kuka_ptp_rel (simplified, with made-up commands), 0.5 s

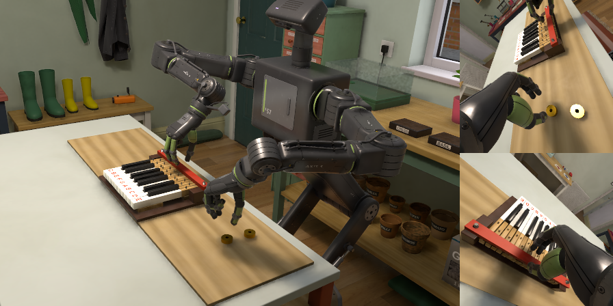R joints 103 24 -99 120 60 -85 100, 438 -1 91, 3 -1 -100, 100 -1 3, 24, tips 14 27 124, 24 66 125, 6 65 125, -11 42 56, -22 42 51. L joints 91 63 -87 85 119 -71 -54, 499 326 81, 1 -1 -100, -31 95 -1, 36, tips 15 -21 125, 24 -72 126, 6 -73 125, -10 -41 66, -21 -39 60. Torso joints 350. Base. Camera 1068 1142 675, -53 -75 -40, -83 56 4

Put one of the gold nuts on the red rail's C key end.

R: PTP_REL {A1 -0.58, A2 25.10, A3 1.83, A4 -2.36, A5 11.89, A6 28.69, A7 -50.11}
R: GRIP(29.0)
R: SET_thumb({thumb_x 0.0, thumb_y -3.7, thumb_z -0.1})
R: SET_index({index_x 0.0, index_y 3.8, index_z 0.0})
R: SET_middle({middle_x 0.0, middle_y 4.3, middle_z -0.1})
R: SET_ring({ring_x 0.3, ring_y -1.9, ring_z 7.2})
R: SET_little({little_x 0.1, little_y -2.1, little_z 6.7})
L: PTP_REL {A1 -2.53, A2 0.78, A3 -0.31, A4 0.42, A5 -1.06, A6 2.11, A7 -1.11}
L: GRIP(36.8)
